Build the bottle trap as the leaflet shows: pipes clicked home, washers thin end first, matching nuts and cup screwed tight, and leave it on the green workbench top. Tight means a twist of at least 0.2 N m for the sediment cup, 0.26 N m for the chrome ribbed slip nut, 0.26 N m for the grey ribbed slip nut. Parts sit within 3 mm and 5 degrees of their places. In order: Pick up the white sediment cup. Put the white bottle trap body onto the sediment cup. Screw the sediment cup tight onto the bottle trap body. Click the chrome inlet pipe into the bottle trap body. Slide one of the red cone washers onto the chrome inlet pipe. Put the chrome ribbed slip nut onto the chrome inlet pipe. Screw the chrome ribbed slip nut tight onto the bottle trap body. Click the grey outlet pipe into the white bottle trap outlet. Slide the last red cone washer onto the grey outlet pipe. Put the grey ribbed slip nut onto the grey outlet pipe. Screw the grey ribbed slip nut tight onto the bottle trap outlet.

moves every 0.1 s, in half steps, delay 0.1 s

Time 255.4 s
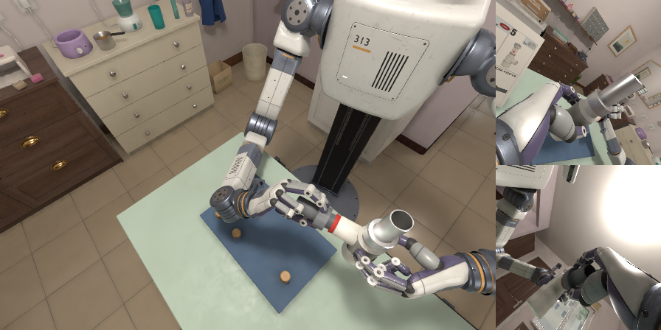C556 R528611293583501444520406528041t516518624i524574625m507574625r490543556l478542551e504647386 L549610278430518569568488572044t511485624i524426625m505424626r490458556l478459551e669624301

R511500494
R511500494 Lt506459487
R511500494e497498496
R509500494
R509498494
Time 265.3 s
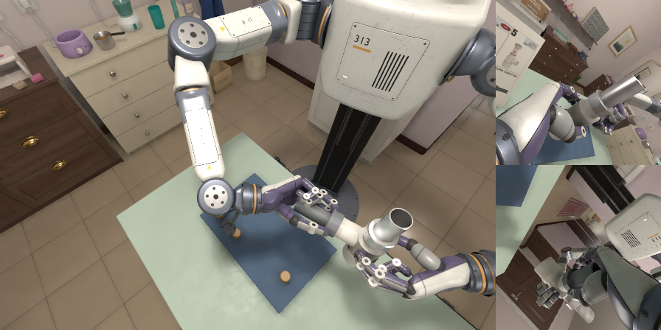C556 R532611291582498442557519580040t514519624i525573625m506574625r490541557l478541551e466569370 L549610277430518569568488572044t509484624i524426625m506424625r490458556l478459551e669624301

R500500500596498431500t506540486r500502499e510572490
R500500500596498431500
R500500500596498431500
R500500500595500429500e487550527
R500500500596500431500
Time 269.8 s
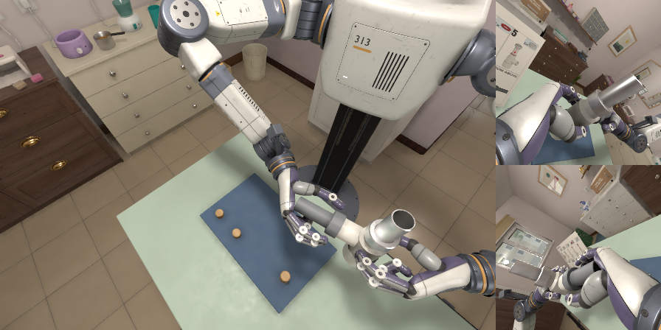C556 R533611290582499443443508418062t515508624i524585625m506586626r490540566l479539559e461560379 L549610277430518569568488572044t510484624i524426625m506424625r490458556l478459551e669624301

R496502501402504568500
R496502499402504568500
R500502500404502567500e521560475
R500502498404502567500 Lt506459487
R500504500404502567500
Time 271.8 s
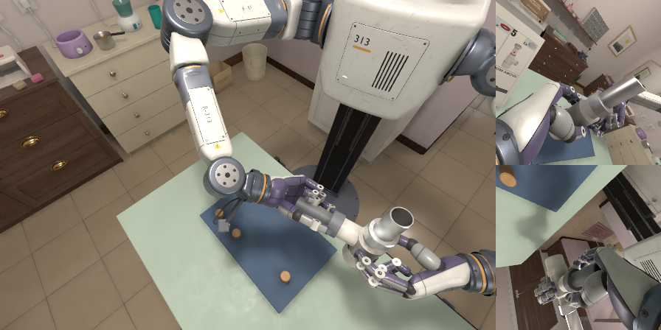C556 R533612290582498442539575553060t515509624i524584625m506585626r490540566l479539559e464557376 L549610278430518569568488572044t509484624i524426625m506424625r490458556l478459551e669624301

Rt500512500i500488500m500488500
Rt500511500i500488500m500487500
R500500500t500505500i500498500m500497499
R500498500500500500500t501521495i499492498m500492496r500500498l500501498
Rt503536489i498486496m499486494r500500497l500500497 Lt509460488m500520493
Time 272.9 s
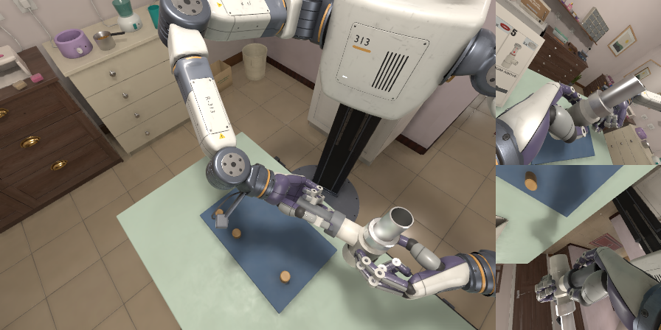C556 R532611290582498442536579549040t516519624i524573625m505575625r490540560l479540554e463556377 L549610278430518569568488572044t510484624i524426625m507424625r490458556l478459551e669624301

Rr500501497l500501498
R500502502511500492500
R500502502530500477500
R502500500555498460500t502539486r499501498l500501498e515530466
R502500500576498445500
R502500500589498436500
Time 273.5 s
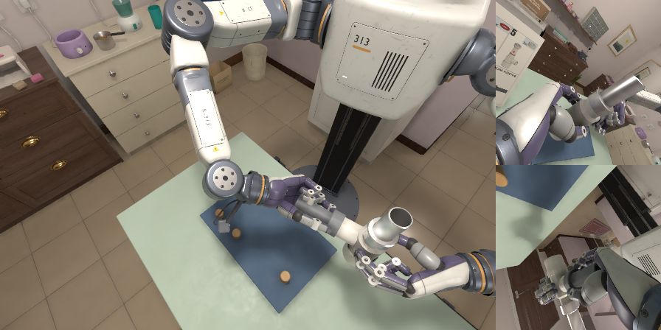C556 R532611290582498442549556567040t516519624i524573625m505574625r490541557l479541552e464559374 L549610278430518569568488572044t511485624i524426625m507424625r490458556l478459551e669624301

R502500500596498431500r500502499e518578461
R500500500596498431500
R500500500595498429500
R500500500595498429500e505574497
R500500498595498429500
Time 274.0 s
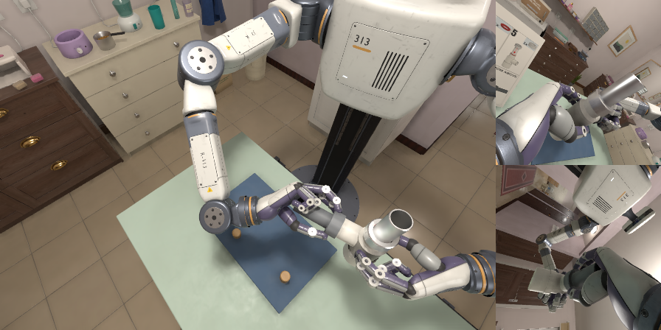C556 R533612290582499442552460575040t515519624i524573625m505574625r490543556l478541551e468577366 L549610277430518569568488572044t511485624i524426625m507424625r490458556l478459551e669624301

R500500498596500431500e492550518
R500498498596500431500
R498500500598500430500e479530535
R498500500596500431500 Lt505459487
R498502498596500433500e472508543
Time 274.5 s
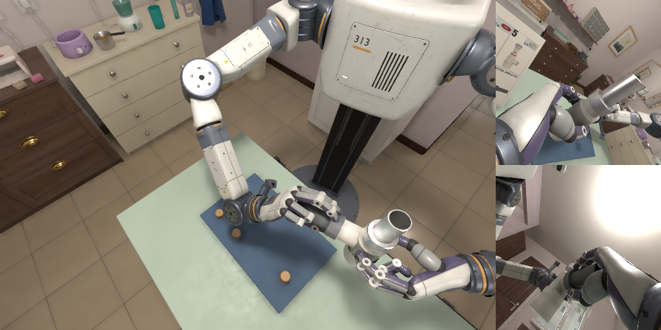C556 R533611290582498443499400503040t515519624i524573625m505574625r490543556l478541551e465590373 L549610277430518569568488572044t511484624i524426625m507424625r490458556l478459551e669624301

R500502498594500433500
R500502498594500433500e471490545
R500502500596500433500
R498500500597500435500e474472542
R498500500597500435500e477462537
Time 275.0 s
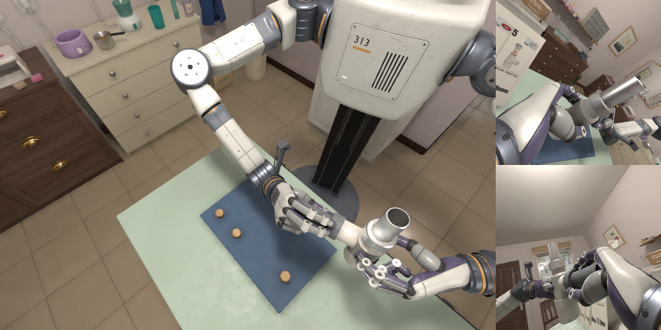C556 R533611290582498443451446432040t516518624i524573625m505574625r490544556l478541551e458588384 L549610277430518569568487572044t510484624i524426625m507424625r490458556l478459551e669624301

R500500500596498433500e481440526
R500502498596498433500t500540486m501481493
R500502498599498434500
R502502500597498435500e507382496
R502502502597498435500e528348480
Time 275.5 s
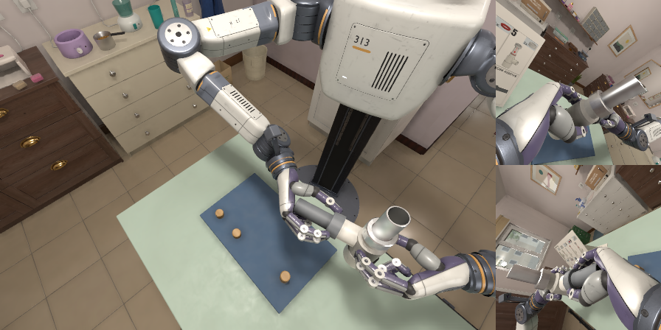C556 R533611290582497443450543425040t515518624i525573625m507574625r490544556l478541551e455569388 L549610278430518569568488572044t509484624i524426625m507424625r490458556l478459551e669624301

R502502500595498435500
R500502498588498443500
R500500500574498452500
R500500500552498467500
R500502502527498484500
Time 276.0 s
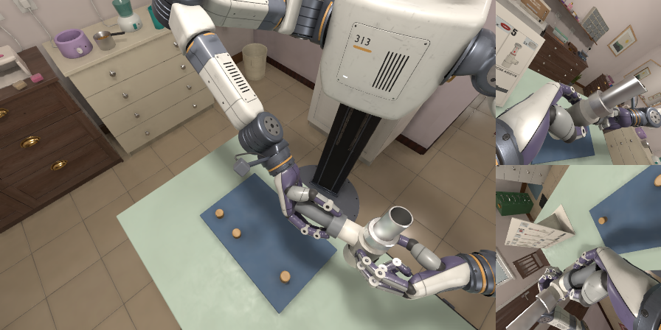C556 R533611290581497442482594471040t514519624i525572625m507575625r490544556l478541551e461548385 L550610278430518570568488572044t509484624i524426625m507424625r490458556l478459551e669624301

hold
hold
Rt503532491i497484496m499483495
Rt501513498i499494499m500493499 Lt509459488
Rt500499500i500501500m500501500
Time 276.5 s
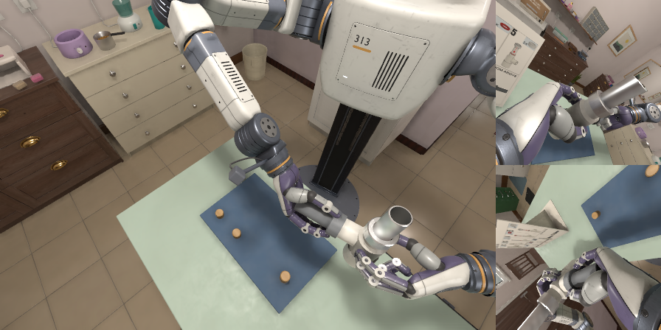C556 R533611290581498442486597478040t514518624i525572625m507575626r490543556l478541551e462547385 L550610278430518570569488572044t509484624i524426625m507424625r490458556l478459551e669624301

Rt500497500i500503500m500503500
Rt499496500i500505500m500505500
Rt500488499i499513500m500513499r500500503l501498502
Ri499512500m500509500r500498506l500498505
Rt501495500i499507500m499504500r500499504
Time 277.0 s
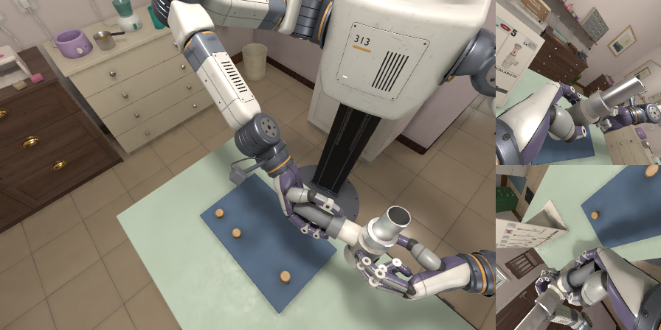C556 R533612290582498442486597478059t514509624i525582626m507584626r490543557l479540552e462547385 L549610277430518569568488572044t510485624i524426625m507424625r490458556l478459551e669624301

R498498500498500500500t501501500i499500500m499499500r500498505
R498500500480502512500r500499504l501500502
R500502500459504529500t500502500r500498503e507492494
R502504502436504544500r500500502l501500502e520480477
R505500503416504557500r500500502l500500502e526490460
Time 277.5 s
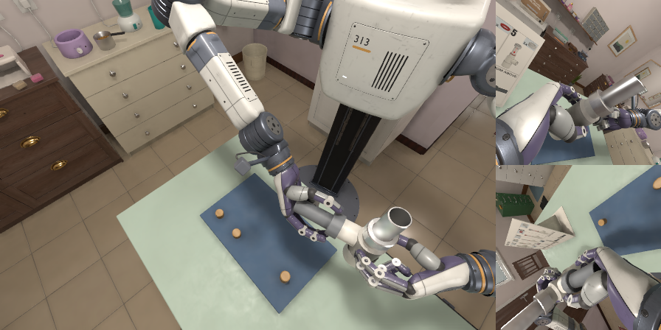C556 R533612290581498441474588461063t515508624i524585626m506585625r490540564l479539557e462547385 L549610278430518569568488572044t510484624i524426625m507424625r490458556l478459551e669624301

R505500503405504565500e508536460
R502502502404504567500l500500502e479602478
R498504500404504567500e460650502
R496502501404506567500e461674520
R496500499404508567500e477660525 Le500500500
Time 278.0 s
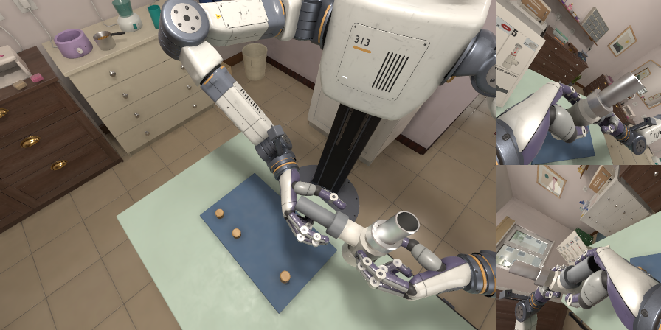C556 R534612290582496443442499418062t515508624i523585626m506585625r490541566l479539559e459570380 L549610277430518569568488572044t510485624i524426625m507424625r490458556l478459551e669624301

R498500500404508569500e497628513
R500502500404506569500
R500504498404506569500
R500504498404506569500
R500502500406506569500e527518462
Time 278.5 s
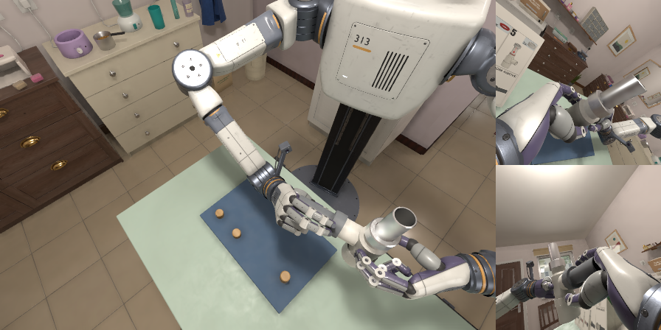C556 R533612290581496441468414461062t515508624i523585626m506585625r490541566l479539560e462590378 L549610278430518570569488572044t510484624i524426625m507424625r490458556l478459551e669624301

R500500502406504569500
R502500500406504569500e528492457
R502500500406504569500
R502500500406504569500
R500500500406504569500
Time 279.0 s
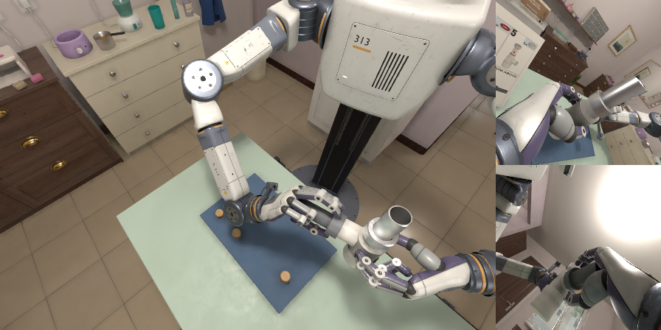C556 R533612290581496441520408533062t515508624i523585626m506585625r490541566l479539560e467589370 L549610278430518569568488572044t510484624i524426625m507424625r490458556l478459551e669624301

R500500500406504569500
R500500500408504568500
R502500500407504571500e493434504 Lt509459487m498520493
R500500500407504571500
R498500500406504569500e485420524
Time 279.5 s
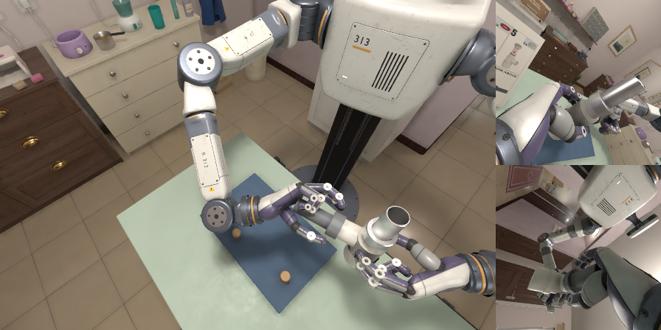C556 R534612290581496441558485580062t515508624i523585626m506585625r490541566l479539560e468579367 L549610278430518569568488572044t511485624i524426625m507424625r490458556l478459551e669624301

R498500500406504569500
R500500502410504568500
R500498500421504560500e484438540
R500498500438502546500t500501500i500496500m500495500
R500500500465502528500i500488500m500488500
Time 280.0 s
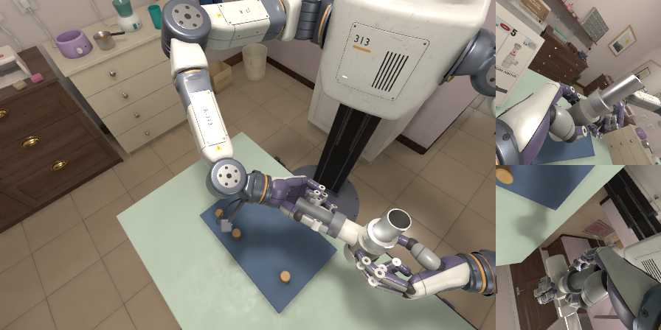C556 R534612290581495441542575552061t515508624i523584626m506584625r490541566l479539560e463559377 L549610278430518569568488572044t512485624i524426625m506425625r490458556l478459551e669624301

Rm500488500 Lt506459487m500519494
R498500500498500502500i500488500m500488500
Rt500505500i500500499m500500499
Rt501517499i500497499m500497498r500500498l500500498
Rt502530495i499491497m500491496r500500497
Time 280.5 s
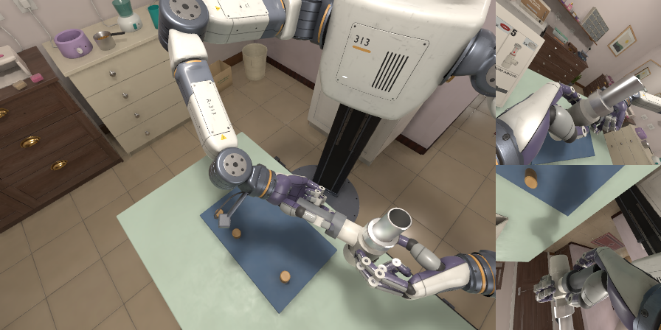C556 R533612290581496442538580547045t515513624i524573625m506573625r490541566l479539559e462558378 L549610278430518569568488572044t511485624i524426625m507424625r490458556l478459551e669624301

Rt503538490i498484496m499484494l501500497
Ri498483496m499483494r500500497
Rt503538488i498479494m500479492r500500497l501501497
Rm500479493
Rr500500497l500500498
Rt503539487l500500498
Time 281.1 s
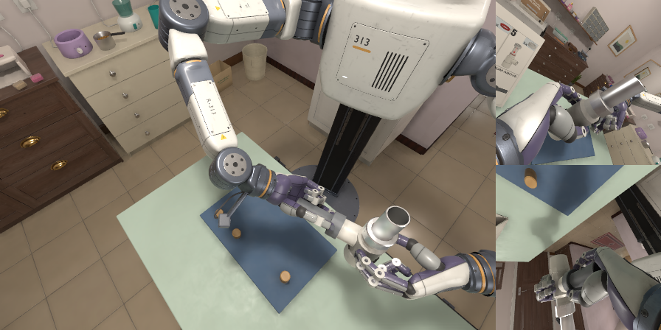C556 R533612290581496441538580547040t515516624i525571625m506572625r490540561l479540555e462558378 L549610278430518569568488572044t510485624i524426625m507424625r490458556l478459551e669624301

hold
R500500502509500494500r500501497l500501498
R502500502526500480500
R502500500550498465500 Lt506459487i498519495
R502500500569496449500e518544459
R502500500581496438500r499501499l500501499
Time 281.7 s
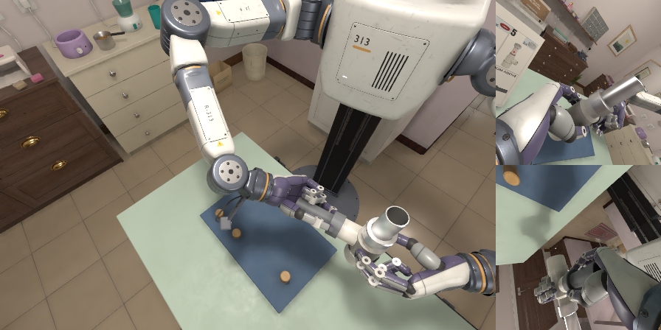C556 R533612290581496441547565560040t515516624i525571625m505572625r490541557l479541552e463561376 L549610278430518569568488572044t511485624i524426625m507424625r490458556l478459551e669624301

R502500500586496435500
R500500500588496434500e517574466
R500500500588496434500
R500500500588496432500e512568489
R500500500588496432500
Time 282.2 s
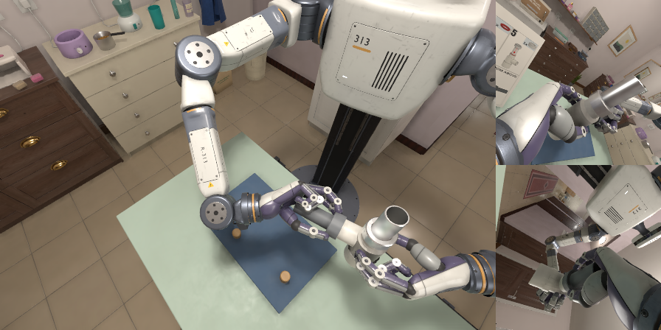C556 R534612290581497441557479580040t514516624i525571625m505572625r490542556l478542551e468577367 L549610278430518569568488572044t510484624i524426625m507424625r490458556l478459551e669624301

R500502498588498434500
R500502498590498434500e492550520
R500502500590498434500
R500502500590498434500e482530532
R500502500588496434500
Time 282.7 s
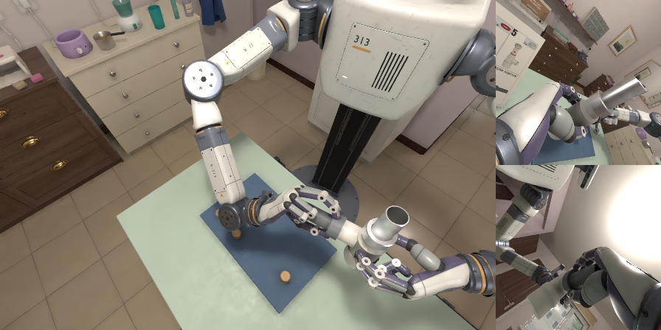C556 R534612290581496441515405527040t514516624i525571625m505572625r490542556l478542551e466592372 L549610278430518569568488572044t509484624i524426625m507424625r490458556l478459551e669624301

R500502500590496434500e476512540
R500504500593496436500
R500502500591496436500e473496545
R502502502591496436500t506539487r500501499e474488542
R502502502591496436500
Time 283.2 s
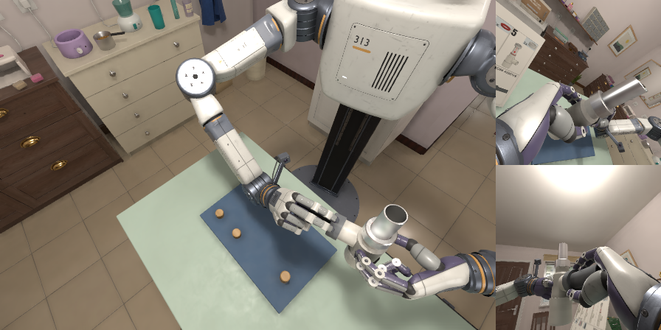C556 R533612290581495441466415460040t514516624i525571625m505572625r490542556l478542551e461594380 L549610278430518569568488572044t509484624i524426625m507424625r490458556l478459551e669624301

R502502502591496436500e477470536
R502502502589496436500
R502502502589494436500e483438518
R502502502589494436500
R502500502580496442500
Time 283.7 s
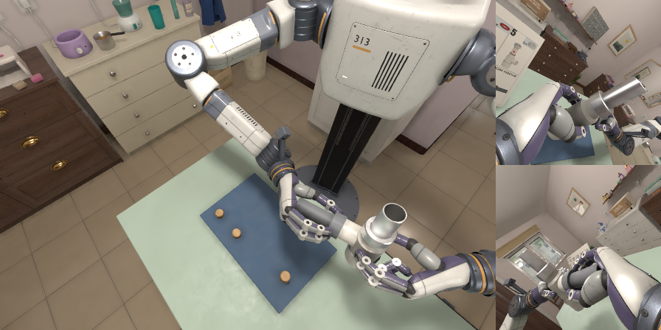C556 R534612290581495441441504419040t516516624i525571625m505571625r490543556l478542551e455582388 L549610278431518570569488572044t509484624i524426625m507424625r490458556l478459551e669624301

R502498502559498459500
R502498502541498471500e505440493
R500500500534498477500 Lt509459487
R500500500534498477500e510432490
R502500500532498477500t503539487i496479494e519422482
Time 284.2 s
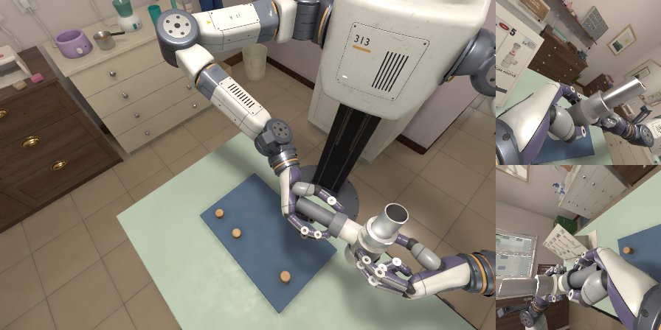C556 R534612290581496441453556431040t516516624i525571625m505571625r490543556l478542551e456567388 L550610278431518570569488571044t510485624i524426625m507424625r490458556l478459551e668624301

R502500500532498477500
R502502500532498479500
R500500500534500477500
R500500500534500477500
R500500500532498477500
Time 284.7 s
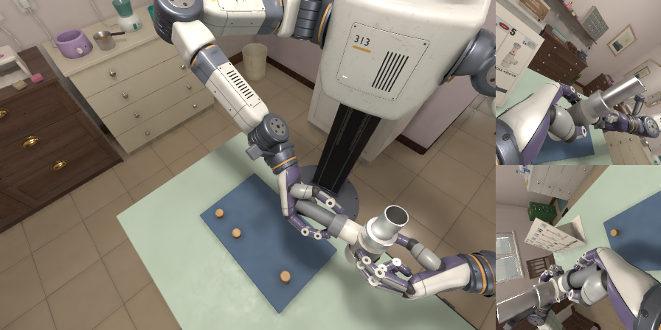C556 R534612290581496441468581451040t516516624i523571625m505572625r490543556l478542551e460552385 L550610278431518570569487571044t511485624i524426625m507424625r490458556l478459551e668624301

R502500500532498479500
R500500500532500477500
R502502500534500477500
R502502500534498477500
R502500502534498477500 Lt504459487
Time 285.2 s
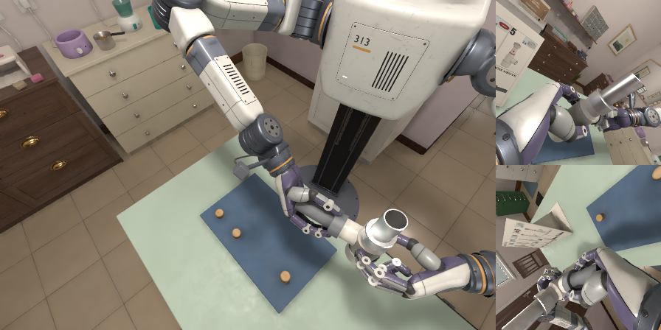C556 R534612290581496441487596475040t513515624i523570625m505571625r490543556l478542551e461549385 L550610278431518570569487571044t513485624i524426625m506425625r490458556l478459551e668624301

R502500502530498479500i497481494
R502502502521498485500
R502502502514500489500 Lt501459487m499517495
R502502502512500491500t510541487
R502502502512498491500
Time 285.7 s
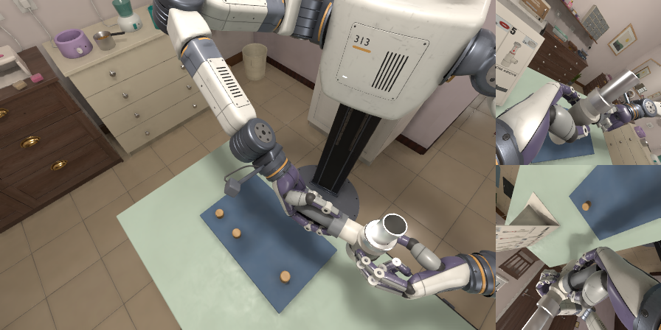C556 R534612290581496441500600493040t510515624i523570625m506571625r490543556l478542551e461551385 L550610278431518570569487571044t514485624i523426625m506425625r490458556l478459551e669624301

R500500500496500503500t512541487 L500500500500500500500
Lt499459487m501517494
hold
L500498500
hold
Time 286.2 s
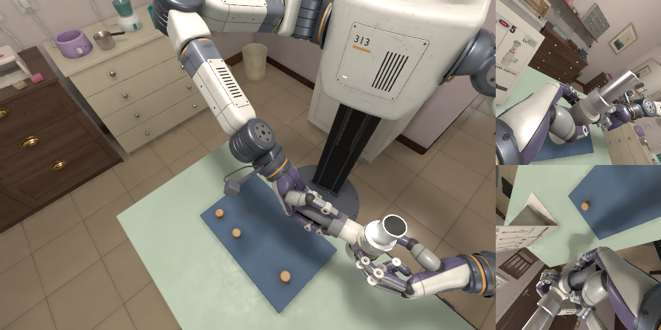C556 R533612290581496441500600493040t511515624i523570625m505571625r490543556l478542551e460551385 L550610278432517571569485571044t513485624i523425625m506425626r490458556l478459551e668624301

Rt507526495i498488497m501488496 Lt498459487
Rt501504500i500498500m500498500
Rt500498500i500502500m500502500
Rt501497500i500504500m499504500
Rt503494500i499508500m499508500r500499501l500499501 Lm500520494
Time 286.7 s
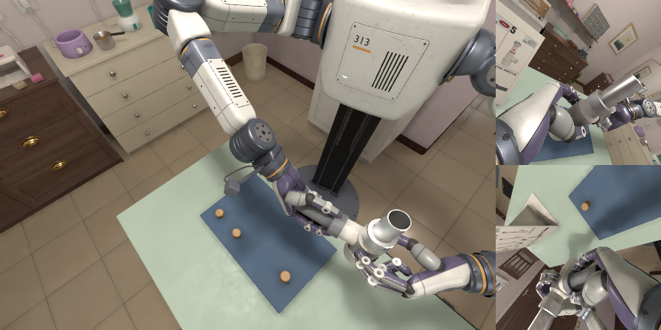C556 R534612290581496441500600493045t509513624i524572625m506573625r490543556l478542551e461551385 L550610278431518570569486571044t506484623i524426625m506423626r490458556l478459551e669624301

Rt504489500i500517500m500516500r500499502 L500500502498500502500t508461488m499522493
Rt505490500i500513500m501512500r500498506l501498505 Lt511462489
Rt503495500r500499505l501499504 L500500502
Rt501502500r500499505 Lt512461489
Rr501498506l501499503
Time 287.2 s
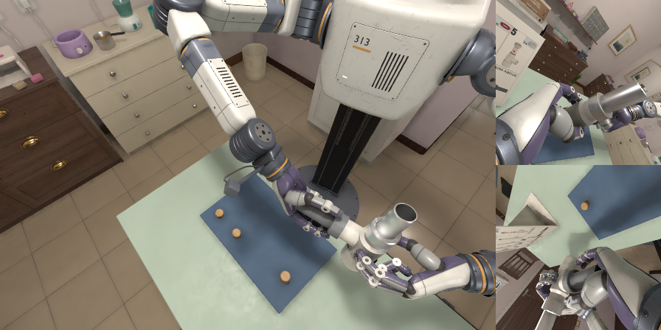C556 R534612290581496441500600493070t515502624i523587625m506588625r490541561l478540555e461551385 L550610278431518570569487572043t504483623i524427625m507423626r490458556l478459551e669624301

R495500503t500503500r501499507
R482500514r500500506l501499503 Lt511461488
R465502528r500501504l500500502e476518542
R444502543r500501500e465530567
R426504554r500500498e459542588
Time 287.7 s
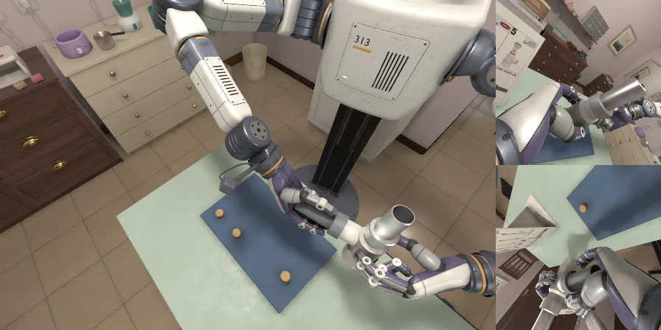C556 R530612292581496441500600493067t515506624i523587625m506588625r490540569l479539559e458552389 L550610278431517570569487571044t507484624i524426625m507424626r490458556l478459551e669624301

R414504565e459552607
R412500568e466560611 L504504497t510460487m499521493
R417494562r500500499e477554605 L511516492
R428492554e488544588 L521534481502500502500
R442490543 L531550471503500504500
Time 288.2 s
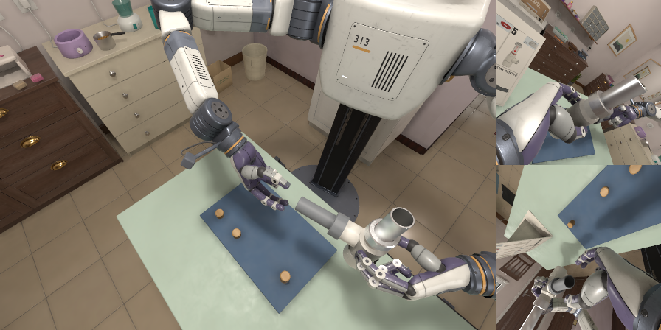C556 R510612307580496441500600493067t515506624i523587625m506588625r490540567l479539559e450565414 L550612277431518570569487571044t509484624i524426625m507424625r490458556l478459551e669625302

R454490532 L541564463503498505500
R468492523 L545572460
R481494514 L547578460501498504500
R489498508 L545580460501498506500
L538582466
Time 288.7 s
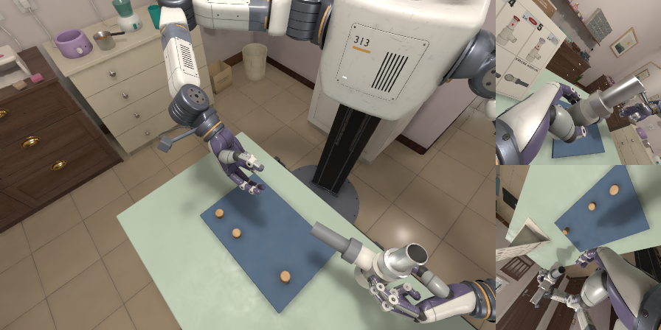C556 R499610315581496441500600493067t515506624i523587625m506588625r490540566l479539559e449569426 L560627268430514570569488572044t510484624i524426625m507424625r490458556l478459551e670632309

R500500500 L522584479
L509580492
L502570500
L500556500
L500538500
